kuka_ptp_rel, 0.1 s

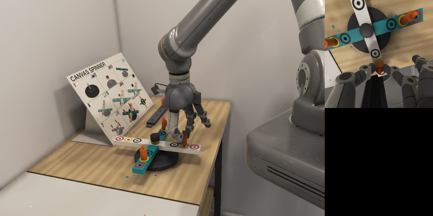R joints 44 39 76 135 140 -60 -17, 406 121 103, 2 -5 -100, 25 -97 5, 13, tips 0 -19 175, 30 94 177, 0 17 177, -30 102 174. Torso joints 760. Base. Camera -154 606 508, 74 -55 -39, -61 -79 -6

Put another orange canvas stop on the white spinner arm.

PTP_REL {A1 -0.51, A2 0.28, A3 -0.65, A4 0.03, A5 -0.66, A6 0.31, A7 0.30}
GRIP(0.4)
SET_thumb({thumb_x 0.0, thumb_y -3.7, thumb_z 1.6})
SET_middle({middle_x 0.0, middle_y 3.9, middle_z 1.9})
